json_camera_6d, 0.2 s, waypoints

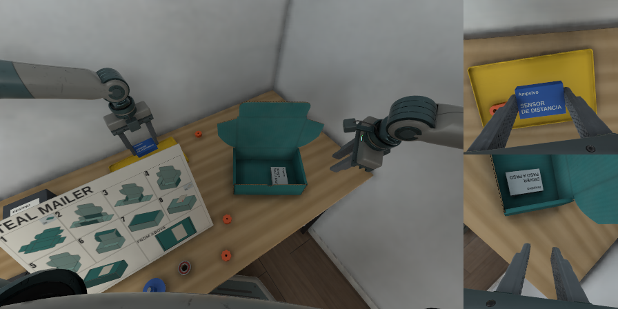R 327 24 650, -10 36 93, 35 -86 37, 35. L -318 -30 761, 0 59 81, 81 -47 34, 73. Base. Head 5 53. Camera 1484, 0 -60 -80
{"right": {"position": [0.327, 0.024, 0.650], "rotation": [-0.932, -0.359, 0.043, 0.348, -0.860, 0.374], "gripper": 0.035}, "left": {"position": [-0.318, -0.030, 0.761], "rotation": [-0.582, -0.656, 0.481, 0.813, -0.469, 0.344], "gripper": 0.073}, "base": [0.000, 0.000, 0.000], "head": [0.089, 0.927]}

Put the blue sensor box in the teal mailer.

{"right": {"position": [0.327, 0.023, 0.650], "rotation": [-0.932, -0.359, 0.042, 0.348, -0.859, 0.375], "gripper": 0.035}, "left": {"position": [-0.246, -0.037, 0.718], "rotation": [-0.486, -0.700, 0.524, 0.874, -0.389, 0.291], "gripper": 0.067}, "base": [0.000, 0.000, 0.000], "head": [0.089, 0.927]}
